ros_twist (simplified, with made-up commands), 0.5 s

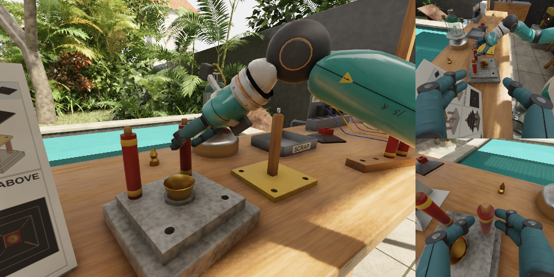R 553 -67 979, 58 53 -61, 69 -72 3, 34, tips 0 -26 145, 12 25 146, -12 25 146. L 378 174 1140, 36 -77 -53, -91 -42 -1, 63, tips 0 41 145, 12 -40 147, -12 -39 146. Base. Head -14 16. Camera 199 -23 1085, 93 -23 -28, -24 -97 0

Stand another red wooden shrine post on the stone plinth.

right_twist: {linear: {x: -0.032, y: -0.050, z: 0.060}, angular: {x: 0.00, y: 0.00, z: -0.05}}
right_gripper: {position: 0.040}
right_thumb: {thumb_x: 0.000, thumb_y: -0.007, thumb_z: 0.000}
right_index: {index_x: 0.000, index_y: 0.006, index_z: 0.000}
right_middle: {middle_x: 0.000, middle_y: 0.006, middle_z: 0.000}
left_twist: {linear: {x: 0.000, y: 0.000, z: 0.000}, angular: {x: 0.00, y: 0.00, z: 0.00}}
left_gripper: {position: 0.063}
left_thumb: {thumb_x: 0.000, thumb_y: 0.000, thumb_z: 0.000}
left_index: {index_x: 0.000, index_y: 0.000, index_z: 0.000}
left_middle: {middle_x: 0.000, middle_y: 0.000, middle_z: 0.000}
cmd_vel: {linear: {x: 0.000, y: 0.000}, angular: {z: 0.000}}
head: {pan: 0.00, tilt: 0.00}
